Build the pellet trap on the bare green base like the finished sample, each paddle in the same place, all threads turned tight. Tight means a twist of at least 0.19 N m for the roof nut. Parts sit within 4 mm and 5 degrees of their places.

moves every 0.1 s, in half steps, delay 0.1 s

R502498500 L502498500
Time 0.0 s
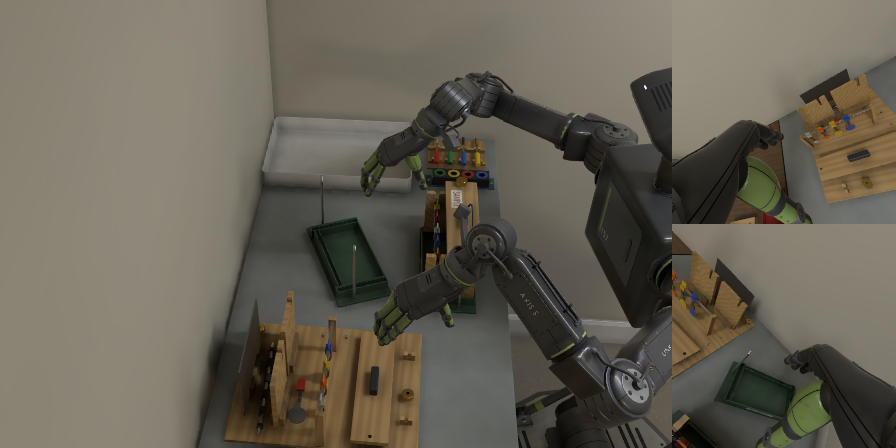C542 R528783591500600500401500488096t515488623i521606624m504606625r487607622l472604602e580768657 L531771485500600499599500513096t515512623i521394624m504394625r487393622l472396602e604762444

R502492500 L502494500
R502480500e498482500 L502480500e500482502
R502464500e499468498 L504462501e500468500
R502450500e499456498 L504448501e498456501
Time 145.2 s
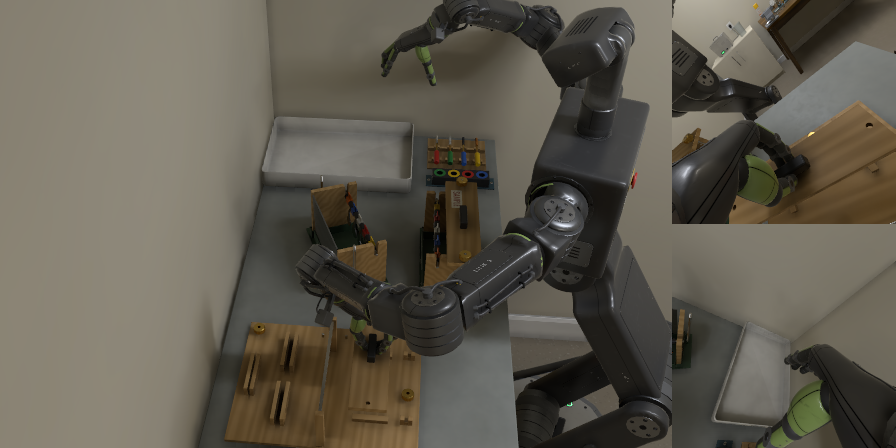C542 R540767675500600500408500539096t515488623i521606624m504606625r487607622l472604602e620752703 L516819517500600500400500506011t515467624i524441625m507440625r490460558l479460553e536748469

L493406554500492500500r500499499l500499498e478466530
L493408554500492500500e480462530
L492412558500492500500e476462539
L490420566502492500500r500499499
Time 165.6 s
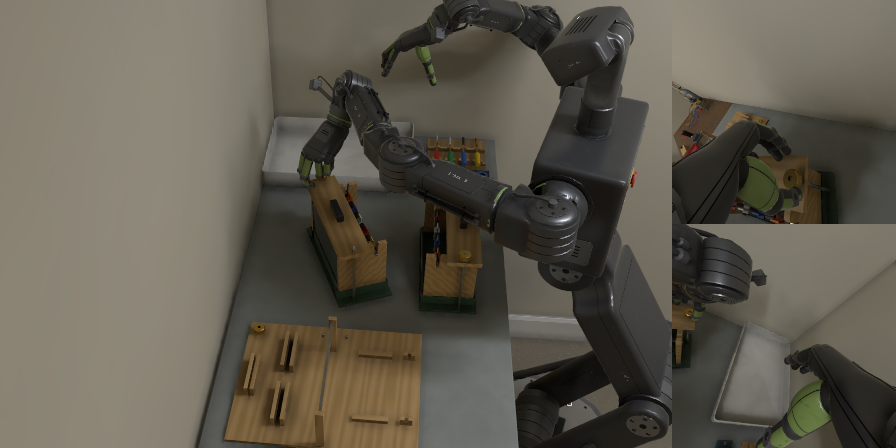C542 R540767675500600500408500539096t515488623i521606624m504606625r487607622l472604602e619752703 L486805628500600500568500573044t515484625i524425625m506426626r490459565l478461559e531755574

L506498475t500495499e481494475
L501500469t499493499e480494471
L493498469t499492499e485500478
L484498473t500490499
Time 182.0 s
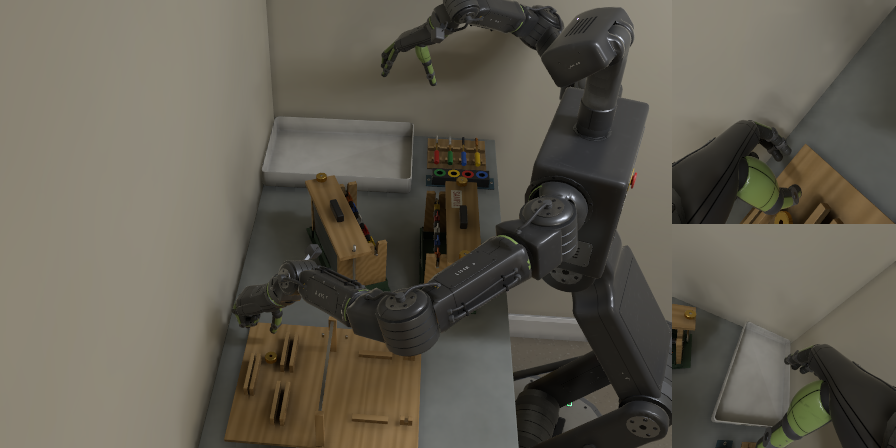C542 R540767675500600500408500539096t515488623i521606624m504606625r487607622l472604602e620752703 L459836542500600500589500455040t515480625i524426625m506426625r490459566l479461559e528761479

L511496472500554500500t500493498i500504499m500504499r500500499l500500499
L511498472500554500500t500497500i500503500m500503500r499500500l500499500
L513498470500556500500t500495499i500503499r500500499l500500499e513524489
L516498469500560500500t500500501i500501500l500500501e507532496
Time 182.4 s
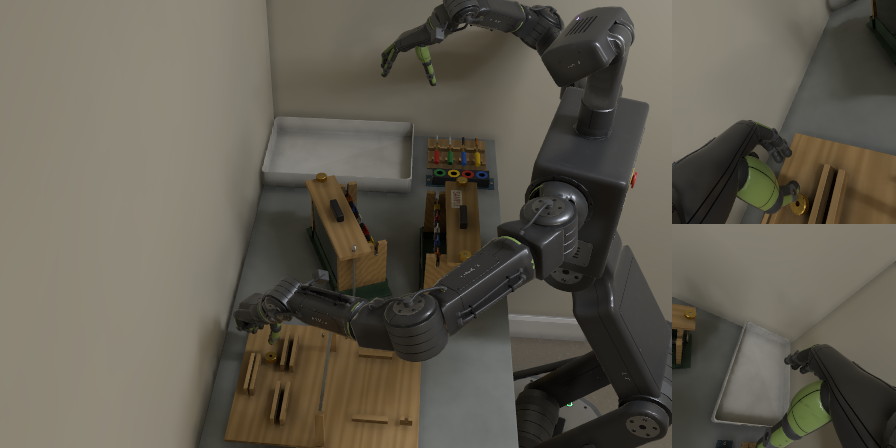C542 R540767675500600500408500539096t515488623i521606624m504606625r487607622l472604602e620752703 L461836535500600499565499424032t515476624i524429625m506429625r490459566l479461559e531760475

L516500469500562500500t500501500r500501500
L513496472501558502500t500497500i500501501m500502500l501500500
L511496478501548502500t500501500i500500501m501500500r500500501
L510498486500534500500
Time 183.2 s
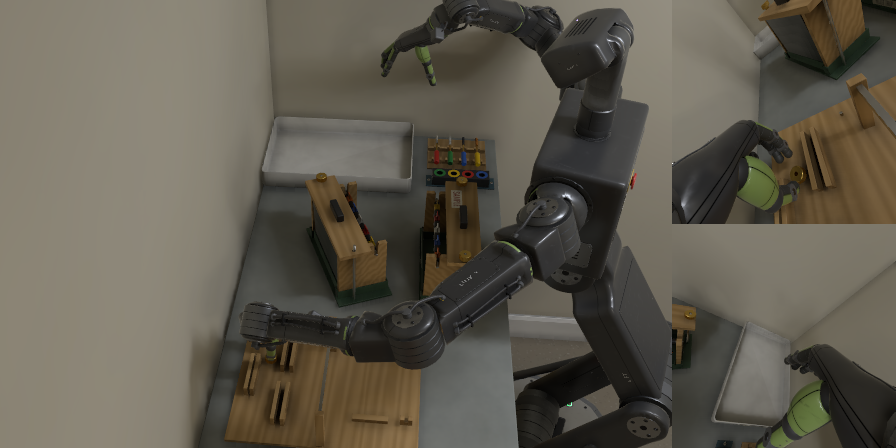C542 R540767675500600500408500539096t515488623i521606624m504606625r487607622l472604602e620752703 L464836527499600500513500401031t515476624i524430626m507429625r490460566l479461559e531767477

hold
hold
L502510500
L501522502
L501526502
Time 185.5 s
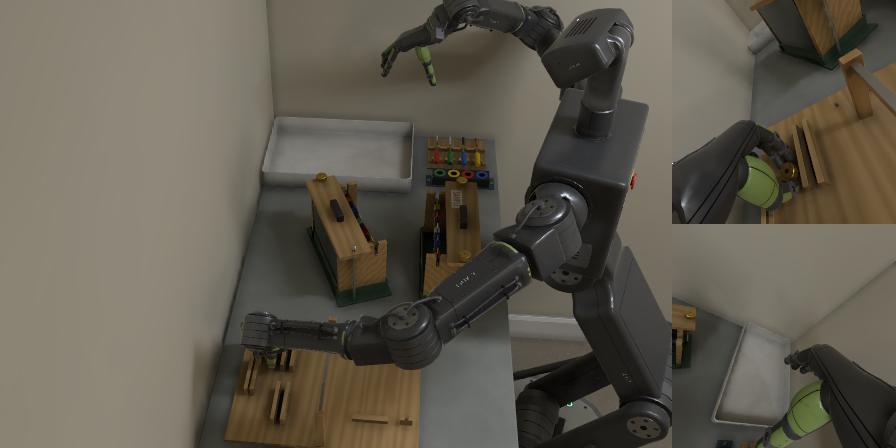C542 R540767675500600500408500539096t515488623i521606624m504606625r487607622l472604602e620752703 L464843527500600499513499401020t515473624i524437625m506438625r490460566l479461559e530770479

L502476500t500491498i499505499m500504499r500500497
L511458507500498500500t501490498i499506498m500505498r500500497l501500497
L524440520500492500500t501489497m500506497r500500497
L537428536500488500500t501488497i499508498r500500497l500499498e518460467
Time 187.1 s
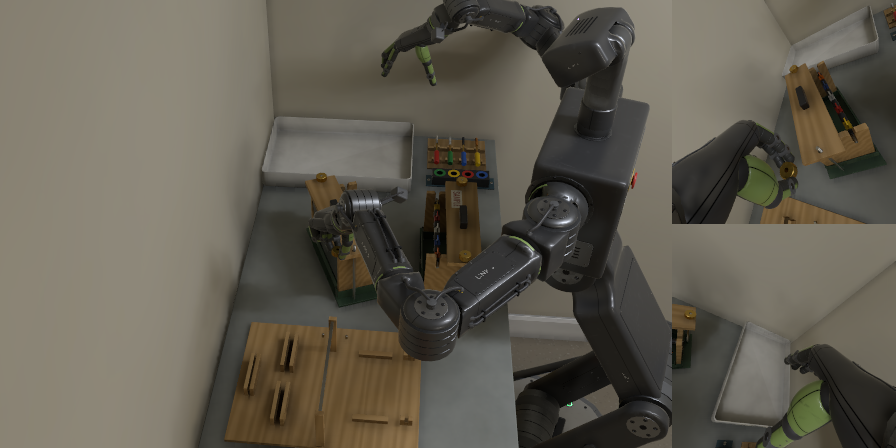C542 R540767675500600500408500539096t515488623i521606624m504606625r487607622l472604602e620752703 L500800564499600499553500415017t515470624i524439626m507438625r490457556l478459551e534753470

L532496530500488498500
L517498514
L505498503502498500500t502488497i499507498m499505498
L502498499
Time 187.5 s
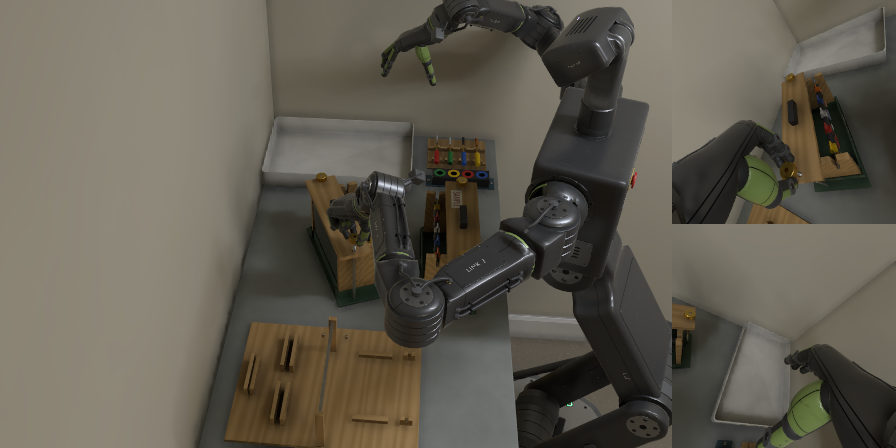C542 R540767675500600500408500539096t515488623i521606624m504606625r487607622l472604602e620752703 L507800571500600500561500420017t515470624i524439626m507438625r490457556l478459551e530753476

hold
hold
hold
L502506500
L500514500500500498500
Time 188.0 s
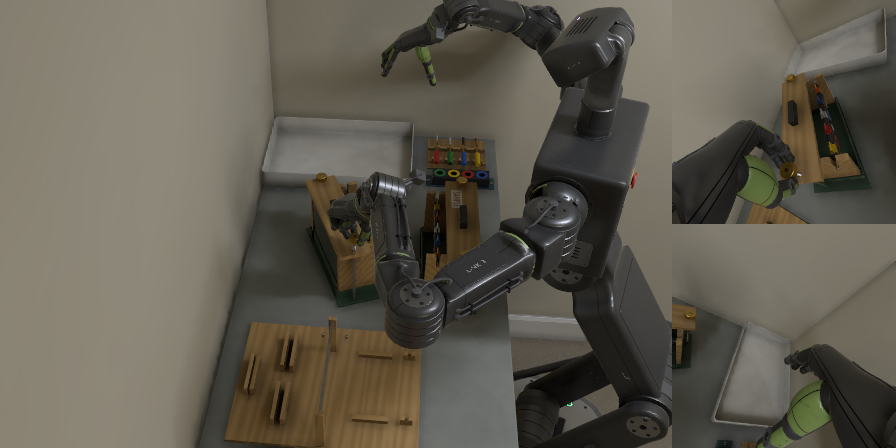C542 R540767675500600500408500539096t515488623i521606624m504606625r487607622l472604602e620752703 L508800571500600500561500421017t515471624i524439626m506438625r490457556l478459551e530753476

L500514500
L500510500
L502510500
L502512499
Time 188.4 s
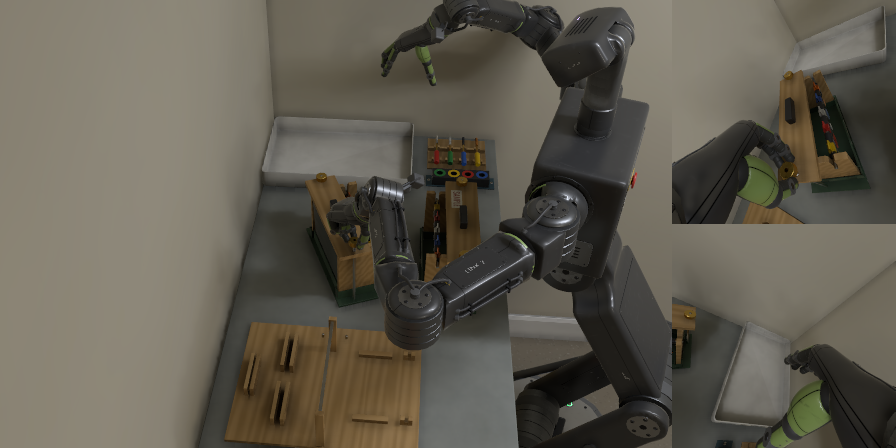C542 R540767675500600500408500539096t515488623i521606624m504606625r487607622l472604602e620752703 L507803572501600500561500421017t515471624i524439626m506438625r490457556l478459551e530754476

L502512499
L502510499500504500500
L502504500500526500500
L502502499500550500500t502487496
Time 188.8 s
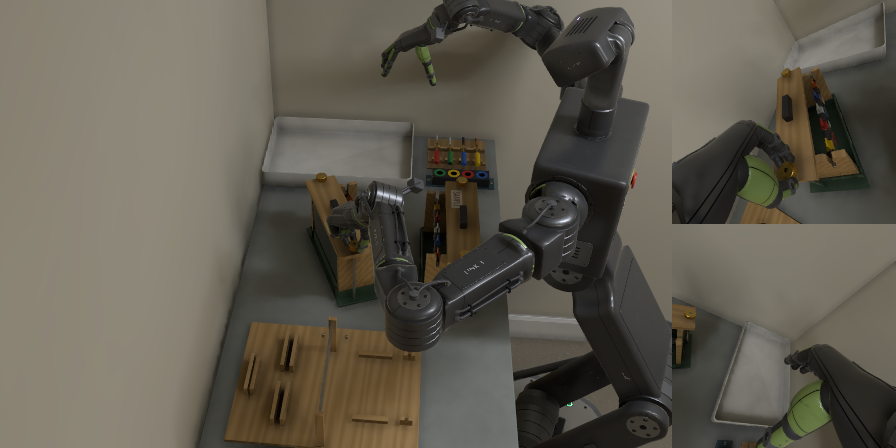C542 R540767675500600500408500539096t515488623i521606624m504606625r487607622l472604602e620752703 L507805572501600501560500420017t515471624i524439626m506438625r490457556l478459551e530755476

L502502499500568500500t502485496i498508497m500506498
L502502499500576500500t502483495i498509497
L504500499500582500500t502483495m500507498
L504500499500588500500i499510497
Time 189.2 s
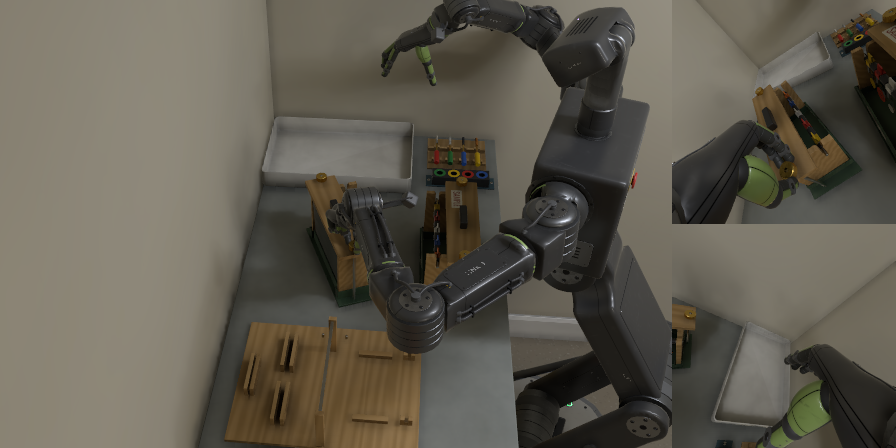C542 R540767675500600500408500539096t515488623i521606624m504606625r487607622l472604602e620752703 L507805572501600500519500402017t515470624i524439625m506438625r490457556l478459551e530755475

L504500499500594498500
L504500499500602498500
L505500497500610500500
L505500497500614500500
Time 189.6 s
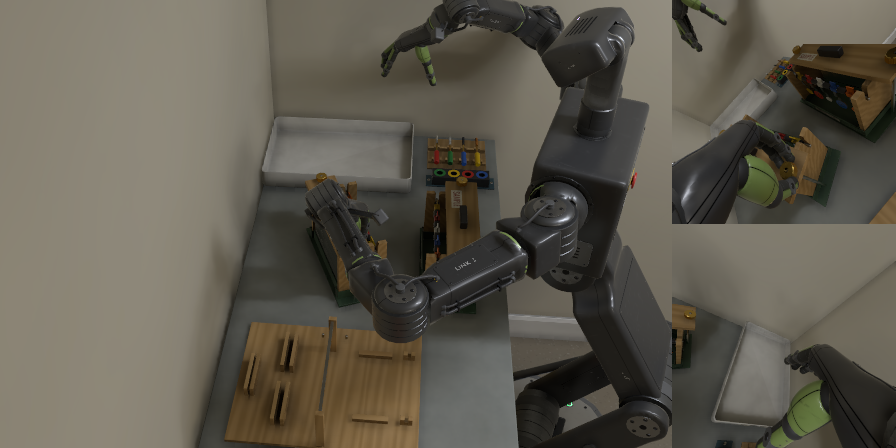C542 R540767675500600500408500539096t515488623i521606624m504606625r487607622l472604602e620752703 L507806572501600499454500411016t515470624i524439625m506439625r490457556l478459551e524758485

L504500499500614500500e462500598
L504500499498614500500
L505500497498614500500e475482597
L504500499498614500500e480454590
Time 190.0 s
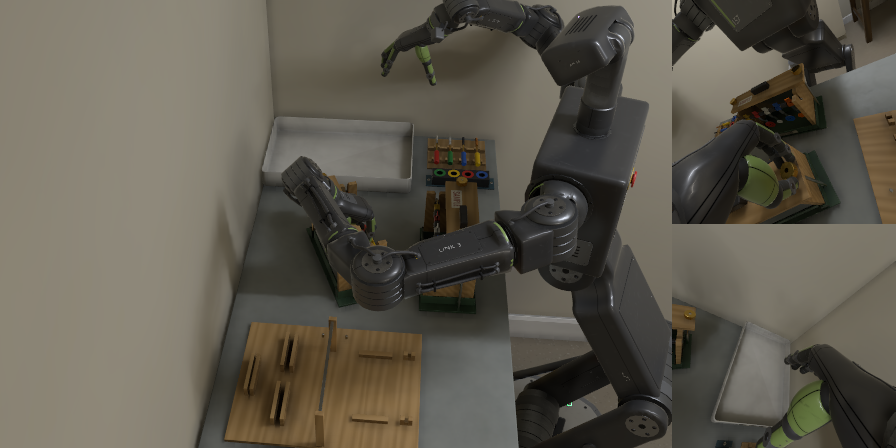C542 R540767675500600500408500539096t515488623i521606624m504606625r487607622l472604602e620752703 L507806571499600499403499475016t516471624i524440625m506439625r490457556l478459551e516759504

Re496504501 L502498499498614500500e488428584
L502498499498598500500e495428571
L502498499500576500500e502436550
L503500497500546500500t500482495m500505498e503460530
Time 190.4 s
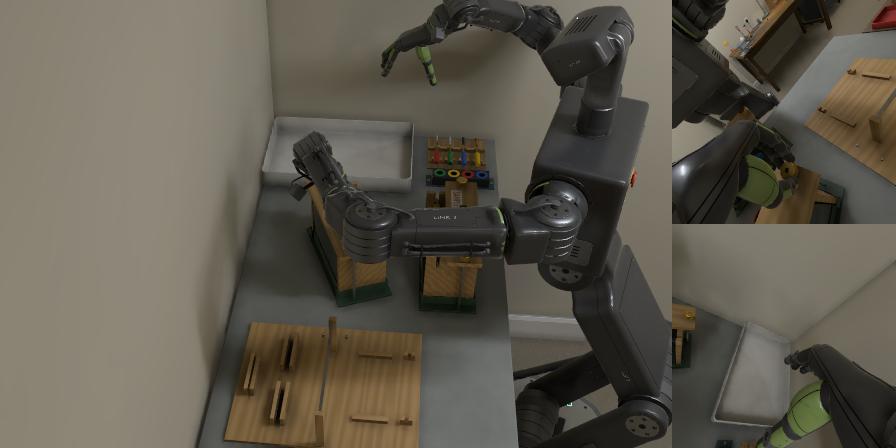C542 R540767675500600500408500539096t515488623i521606624m504606625r487607622l472604602e620752703 L507806571499600499414500551016t516471624i524440626m506439625r490457556l478459551e513747520

hold
hold
hold
Lt500485496i498508497m500505498
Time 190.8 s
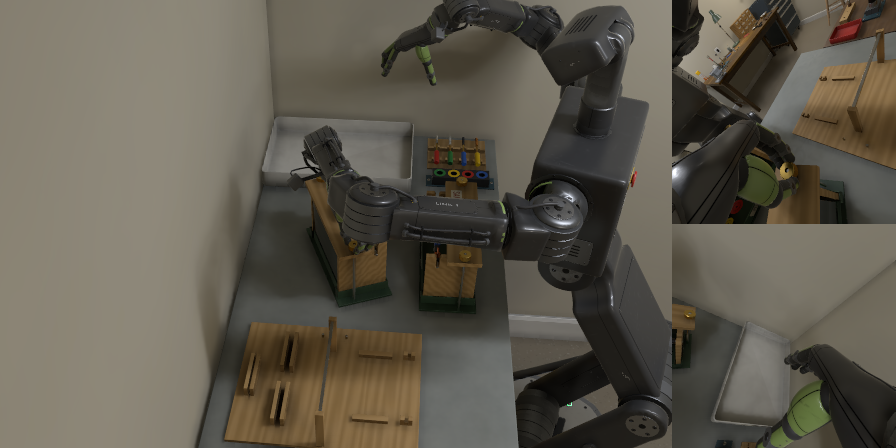C542 R540767675500600500408500539096t515488623i521606624m504606625r487607622l472604602e620752703 L507806571499600499426500567016t516471625i524440626m506439625r490457556l478459551e514742523

Lt500494498i499503499m500502499
Lt500501500i500499500m500499500
Lt500503500i500497500m500497500
Lt500504500i500495500m500495500
Lt500511500i500486500m500487500r500500503l500501501
Li500488500m500489500r500501504l500502505
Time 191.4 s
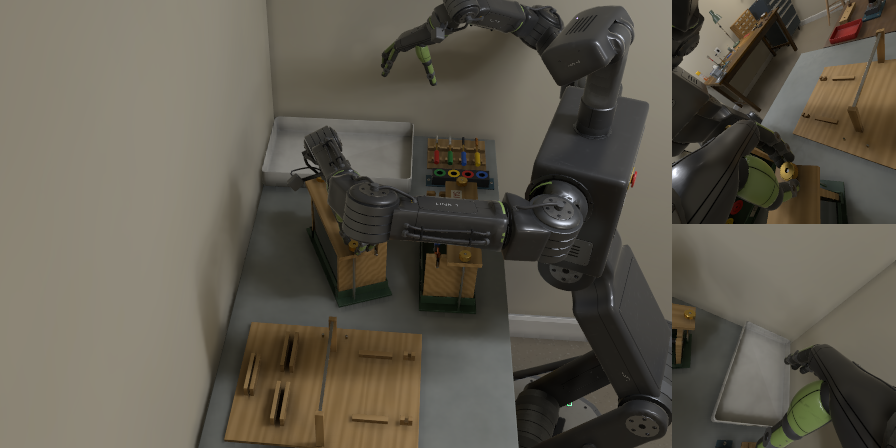C542 R540767675500600500408500539096t515488623i521606624m504606625r487607622l472604602e620752703 L507806571499600499426500567023t516474625i524437625m506436625r490457556l478459551e514742524

Lt499505500i500492500r500503505
Lt499500500m500498500r500502505
Li499500500r500500504
Lr500499503l501500502
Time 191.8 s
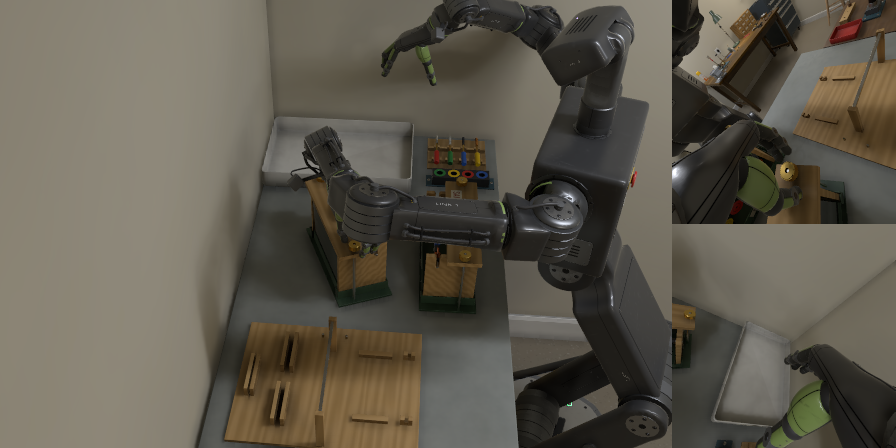C542 R540767675500600500408500539096t515488623i521606624m504606625r487607622l472604602e620752703 L507806571499600499426500567042t515482625i524425626m506425625r490460561l478461556e514742524

L500498498500480500500r500500502
L500498498500454500500r500500502
L503498497500424500500l500500502e503502464
L503496497502402500500r500500501
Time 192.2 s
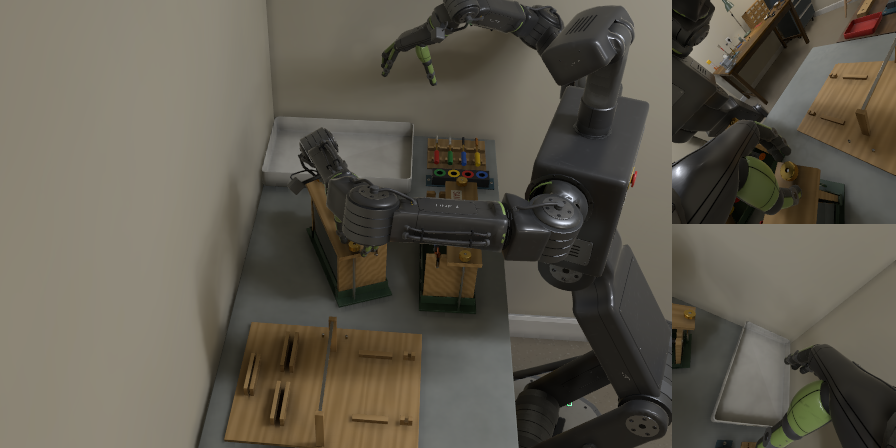C542 R540767675500600500408500539096t515488623i521606624m504606625r487607622l472604602e620752703 L507806571499600498416500554041t515481625i523425626m506425625r490459565l479461558e514743522

L500496498502390500500r500501501e507506428
L500496498502388500500
L502498499500386500500e522498409
L502498499500386500500
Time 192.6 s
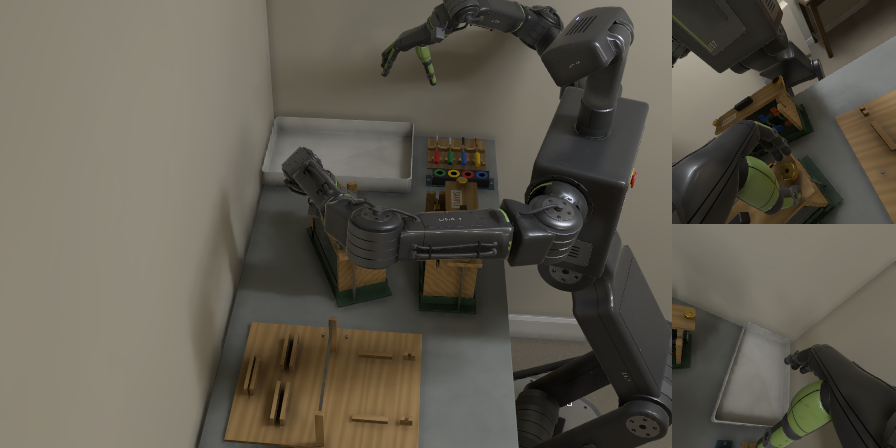C542 R540767675500600500408500539096t515488623i521606624m504606625r487607622l472604602e620752703 L507806572500600498402499480041t515481625i523425626m506425625r490460566l479461559e516743507

L502496499502388500500e537490406
L502496499502388500500
L502496499502398500500
L502498500502408500500e535472451
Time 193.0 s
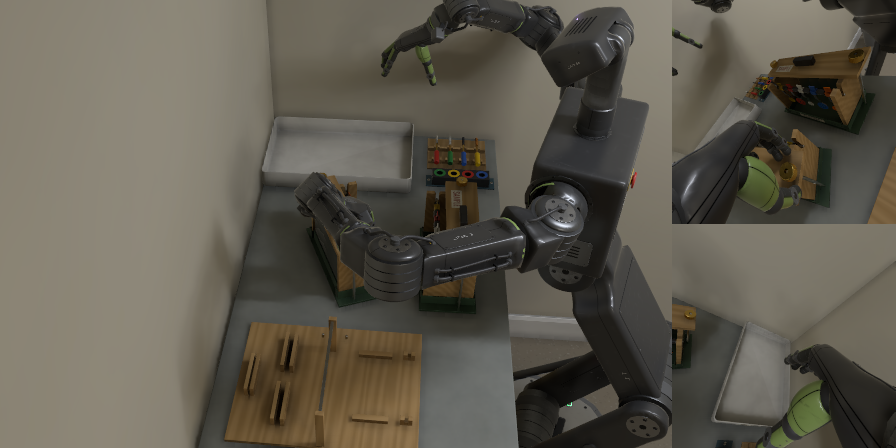C542 R540767675500600500408500539096t515488623i521606624m504606625r487607622l472604602e620752703 L507805571501600498449499414041t515481625i523425626m506425625r490460566l479461559e523741488

L500498500500416502500
L500496500500428500500e523454483
L502498500500436500500
L504498499500440500500e509482496
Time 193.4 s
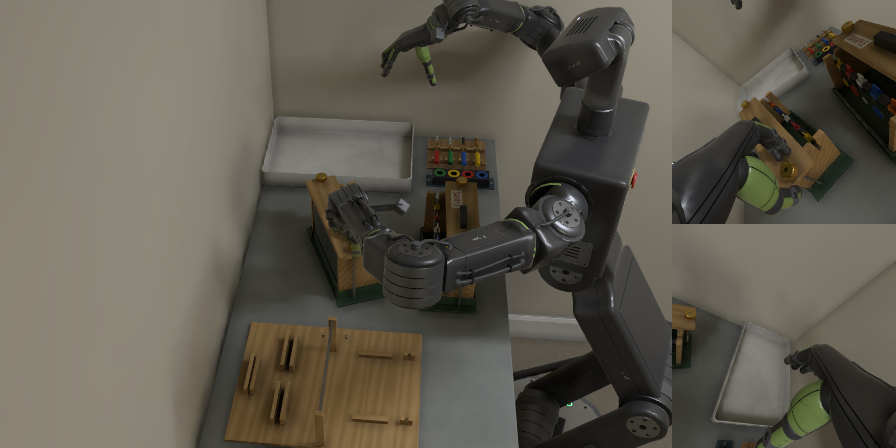C542 R540767675500600500408500539096t515488623i521606624m504606625r487607622l472604602e620752703 L507805572501600499509499400041t515481625i523425626m506425625r490460566l479461559e530734480

L504498499500442500500e502514490
L502498499500440500500e496532491
L498496501502446500500e490536500
L492498508501468502500
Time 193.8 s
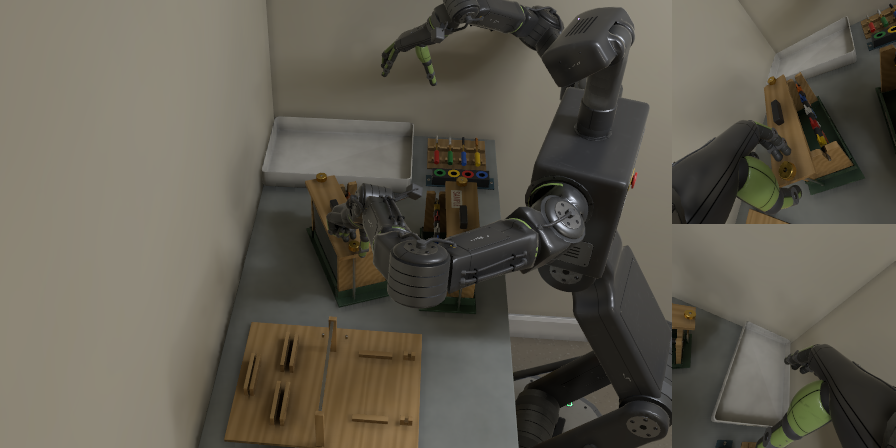C542 R540767675500600500408500539096t515488623i521606624m504606625r487607622l472604602e620752703 L508805572502600500550499413041t515481625i523425626m506425625r490460566l479461559e531734478

L488500514
L490500514500500502500
L492498508
L485498501500500502500t500497499
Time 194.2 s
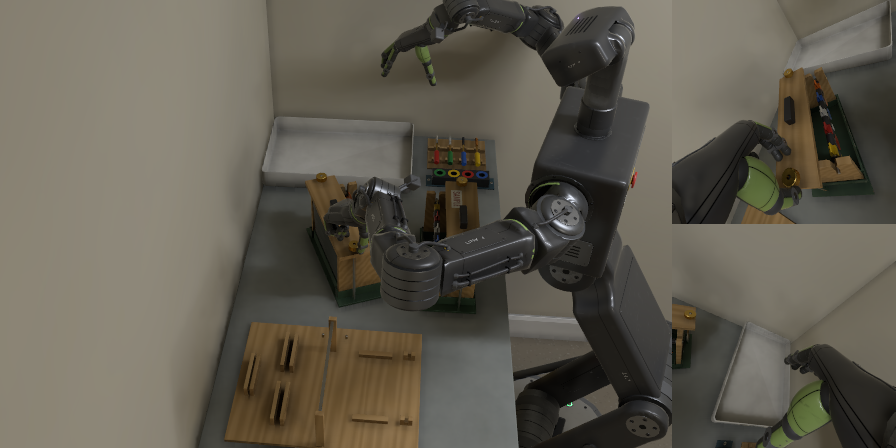C542 R540767675500600500408500539096t515488623i521606624m504606625r487607622l472604602e620752703 L506805574501600500562500421043t515483625i523425626m506425625r490460566l479461559e528737481

L480498497
L477498503t500493499
L479498511t500491499
L485496521t500489499
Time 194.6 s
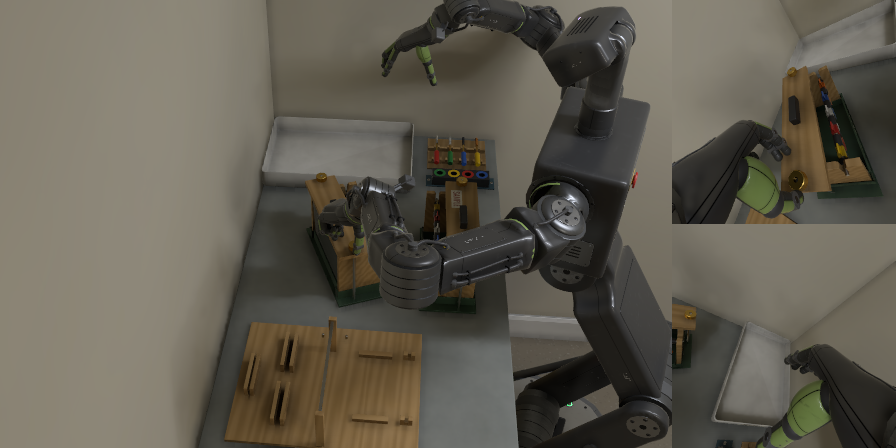C542 R540767675500600500408500539096t515488623i521606624m504606625r487607622l472604602e620752703 L502805574500600500562500421047t515487625i523425626m506425625r490460566l479461559e528737482

L493496527t502488499
L506496528t505488499
L519496525t507492500
L527498515t507497500
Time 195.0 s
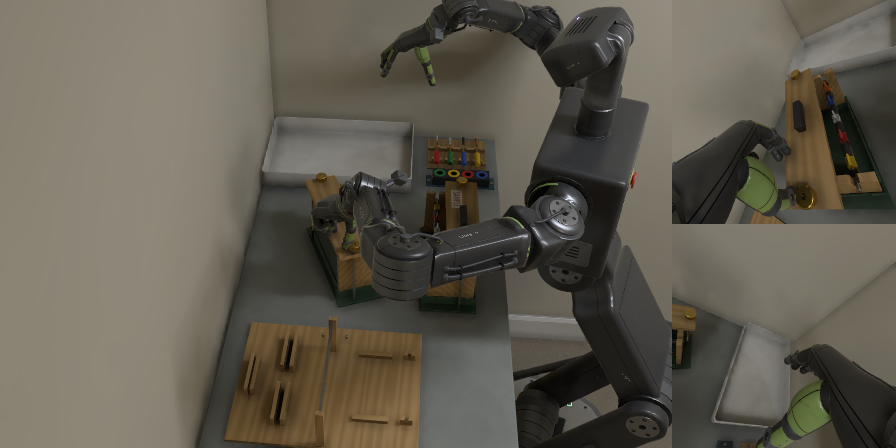C542 R539767675500600500408500539096t515488623i521606624m504606625r487607622l472604602e620752703 L499805578500600500561500421037t510477623i523425626m506425625r490460566l479461559e525736486

L530498505t505501501
L526498494t503503501e503496497
L520500484t500505501e507498487
L513500479t498506501e511500482
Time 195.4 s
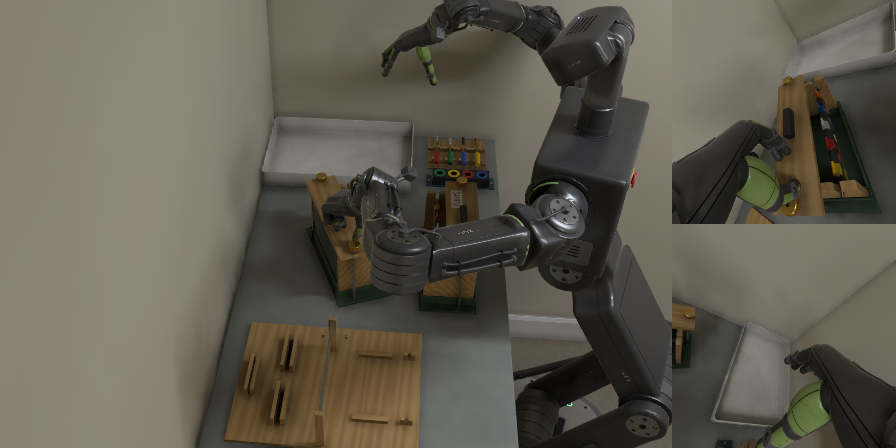C542 R540767675500600500408500539096t515488623i521606624m504606625r487607622l472604602e620752703 L505805580500600500561500421034t518474624i523425626m506425625r490460566l479461559e525736487

L506498477t496507500
L496498474t495508500
L487498476t494508500
L478500480t492505500
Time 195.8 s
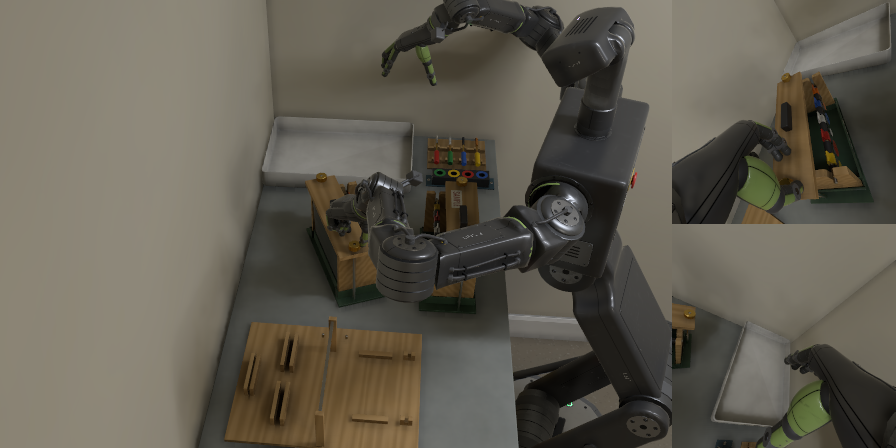C542 R540767676500600500408500539096t515488623i521606624m504606625r487607622l472604602e620752703 L507805577500600500562500421039t520479624i523425626m506425625r490460566l479461559e527736483

L474500490t492501500
L473498500t493497500
L481496512t497495500
L489496520t500495500
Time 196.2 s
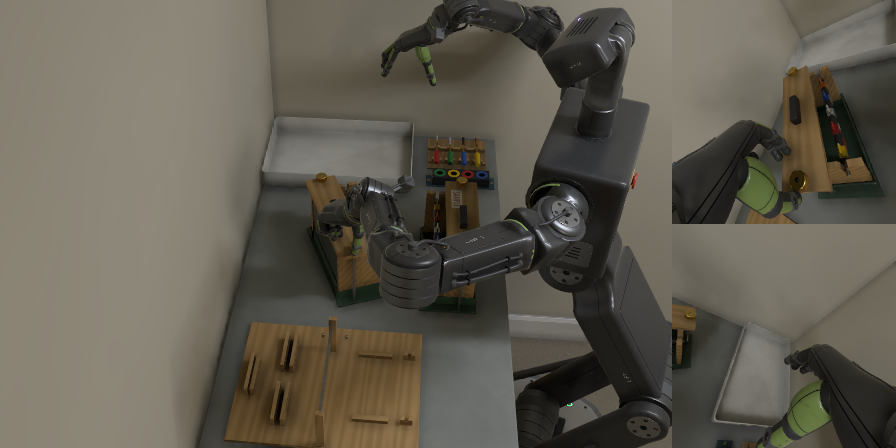C542 R540767675500600500408500539096t515488623i521606624m504606625r487607622l472604602e619752703 L502806574500600500562500421046t511486624i523425626m506425625r490460566l479461559e528737482

L496498524t502495500
L506498524t504495500
L518498521t507495500
L525498514t509496500
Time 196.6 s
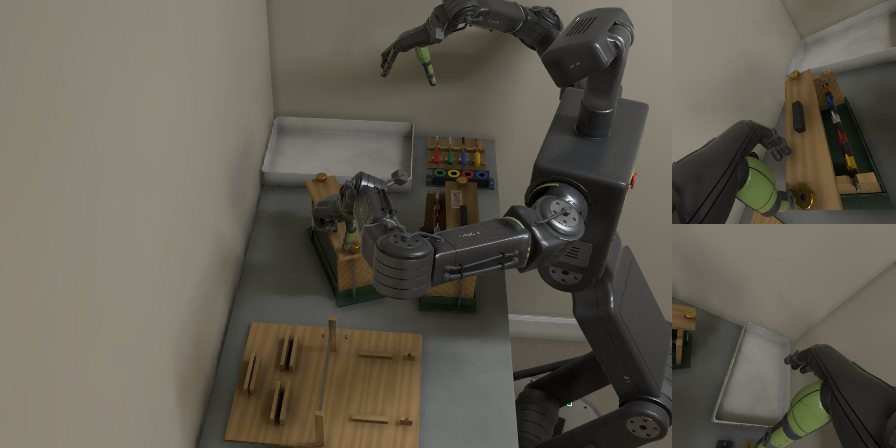C542 R539767675500600500408500539096t515488623i521606624m504606625r487607622l472604602e619752703 L500805578500600500561500421042t507482624i523425626m506425625r490460566l479461559e525736486

L531498508t511500501
L534500496t511505501
L529502484t508508501
L518502476t504509501
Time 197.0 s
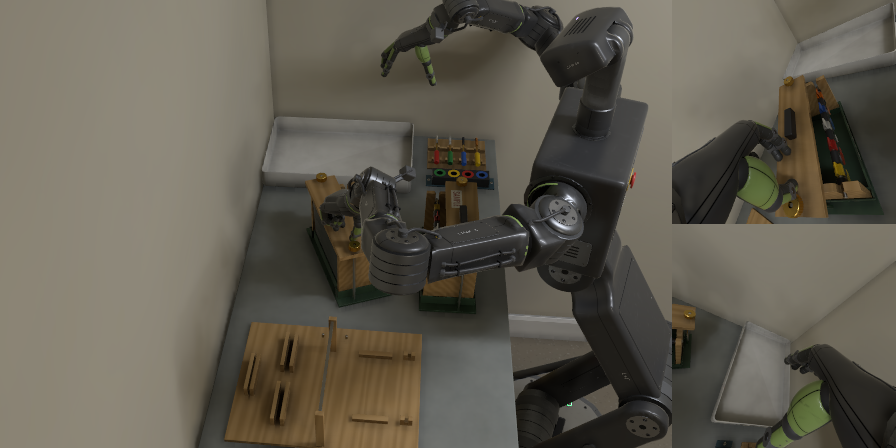C542 R540767675500600500408500539096t515488623i521606624m504606625r487607622l472604602e620752703 L504805581500600500561500421033t516473623i523425626m506425625r490460566l479461559e525736487

L504500474t500506501e511498482
L495498476t496502500
L488498481t495500500
L483500486t493498500
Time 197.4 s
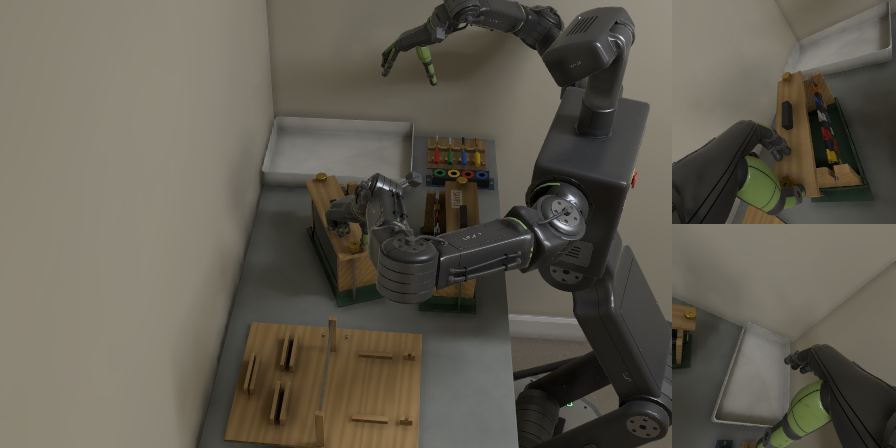C542 R540767675500600500408500539096t515488623i521606624m504606625r487607622l472604602e620752703 L506805576500600500561500421042t521482625i523425626m506425625r490460566l479461559e527736483

L477498492t493496500
L473498500t493494499
L477498511t494492499
L485496521t498491499
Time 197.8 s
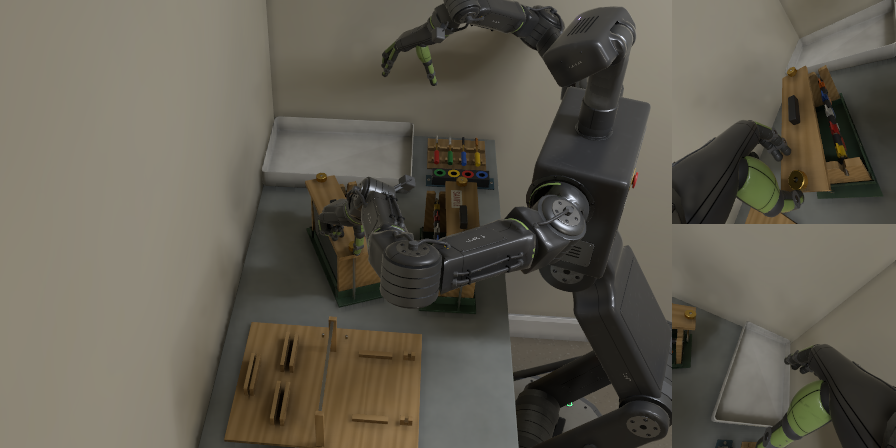C542 R540767675500600500408500539096t515488623i521606624m504606625r487607622l472604602e620752703 L502806574500600500562500421046t514487625i523425626m506425625r490460566l479461559e528737482

L496496526t501492499
L508496527t504493500
L518498521t505496500
L525498514t506500501
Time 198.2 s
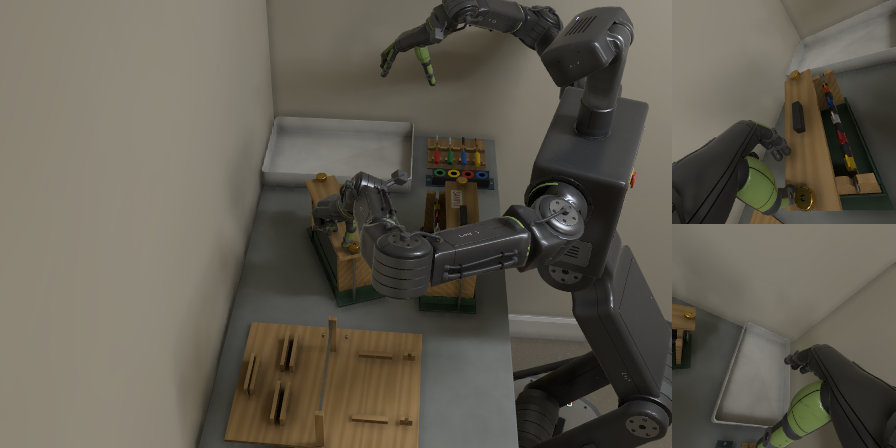C542 R539767675500600500408500539096t515488623i521606624m504606625r487607622l472604602e620752703 L500805579500600500561500421036t509476623i523425626m506425625r490460566l479461559e525736486

L528500505t506503501
L529500493t505506501
L523500483t504508501
L516500477t501509501e510498484
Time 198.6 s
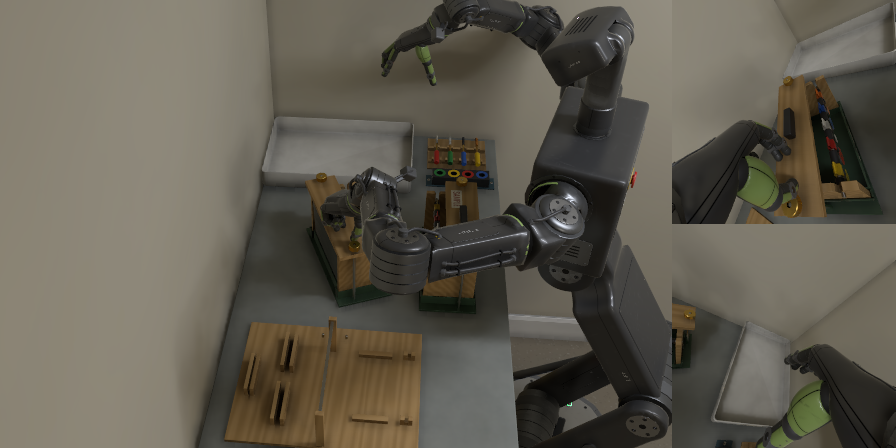C542 R540767675500600500408500539096t515488623i521606624m504606625r487607622l472604602e620752703 L505805581500600500561500421033t516473624i523425626m506425625r490460566l479461559e525736487

L507500473t499510501
L496500474t497508500
L491500479t496505500
L493498488t495502500
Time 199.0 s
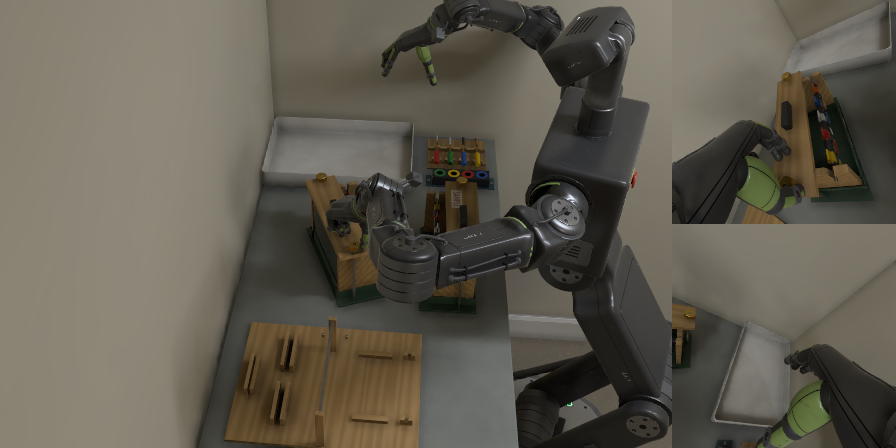C542 R540767675500600500408500539096t515488623i521606624m504606625r487607622l472604602e620752703 L507806576500600500562500421042t519483625i523425626m506425625r490460566l479461559e527736483

Lt496499500
Lt496498500
Lt498496500
L498498500
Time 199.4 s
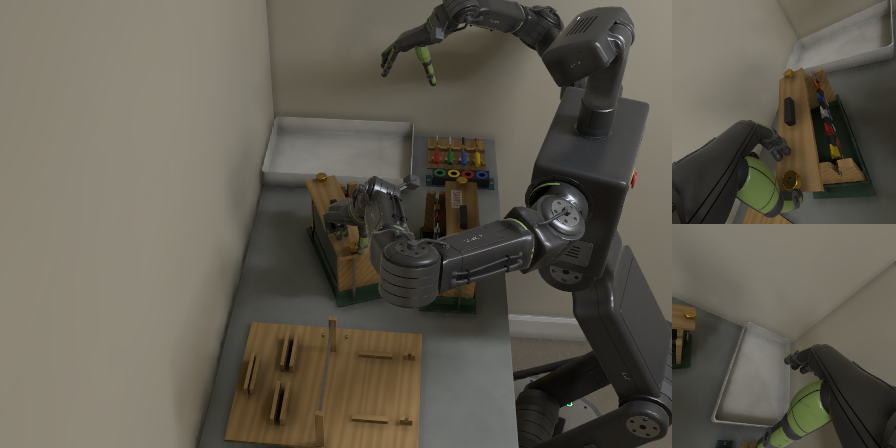C542 R540767675500600500408500539096t515488623i521606624m504606625r487607622l472604602e620752703 L505806574500600500562500421045t514486625i523425626m506425625r490460566l479461559e528736482

L489498495t499495499
L481498495t499494499
L477498503t499493499
L481498512t500491499
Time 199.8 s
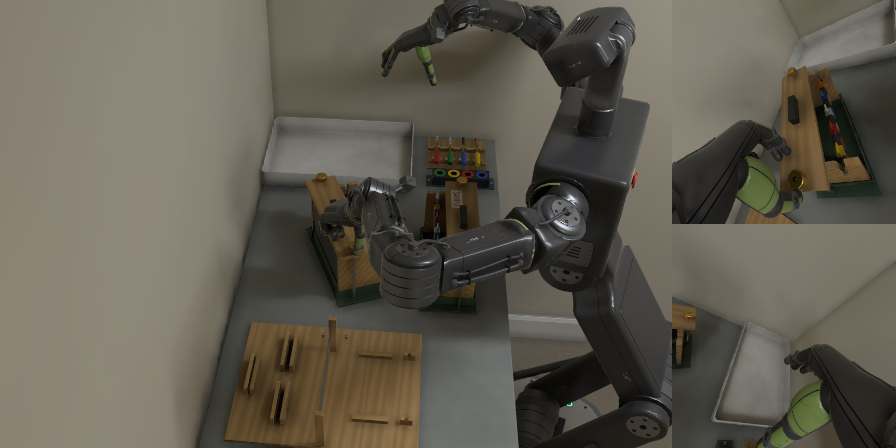C542 R540767675500600500408500539096t515488623i521606624m504606625r487607622l472604602e620752703 L503806574500600500562500421045t514486624i523425626m506425625r490460566l479461559e528737481

L487498521
L496496526t503490499
L507496529t505491500
L517496525t507493500
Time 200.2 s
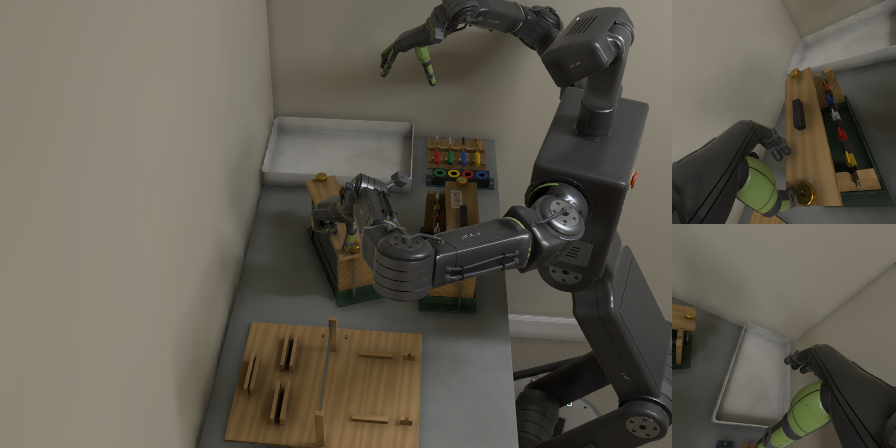C542 R539767675500600500408500539096t515488623i521606624m504606625r487607622l472604602e620752703 L499806577500600500561500421039t510479623i523425626m506425625r490460566l479461559e526736485

L527498517t508497501
L532500506t507502501
L528500494t504504501e503496497
L520498484t501506501
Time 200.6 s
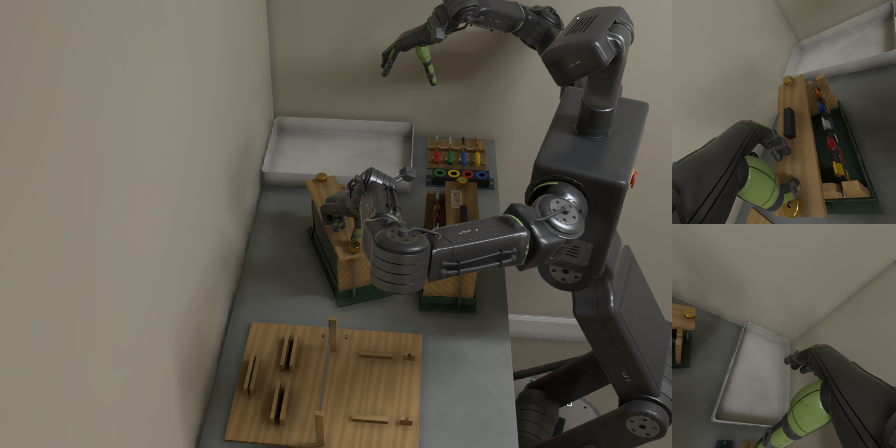C542 R540767675500600500408500539096t515488623i521606624m504606625r487607622l472604602e620752703 L504806581500600500561500421034t518474624i523425626m506425625r490460566l479461559e524736488

L513498479t498506500
L506500475t496506500
L496500474t495506500
L487498478t494506500
